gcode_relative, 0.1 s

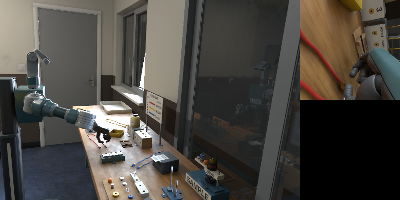R 494 -135 21, 9 -55 -83, 99 17 -1, 6, tips 18 32 107, 18 62 108, 6 44 74, -10 40 66, -22 39 60. Base. Camera 192 -1567 653, 39 90 -20, 92 -39 5

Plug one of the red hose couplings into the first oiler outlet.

G91 G1 X-0.5 Y0.2 Z-5.7 A0.0 B0.0 C0.0 S6.0
